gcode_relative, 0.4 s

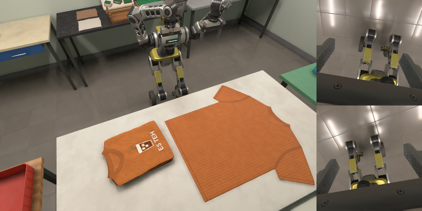R 385 -115 319, 0 0 -100, 0 -100 0, 110. L 359 181 295, 0 0 -100, 0 -100 0, 110. Base. Camera 1320 -423 912, -62 14 -78, 26 96 -4

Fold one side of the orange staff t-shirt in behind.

T1 G91 G1 X0.2 Y0.9 Z0.4
T2 G91 G1 X-0.2 Y1.0 Z-0.2
M100 (base) 53.8 4.8 9.8
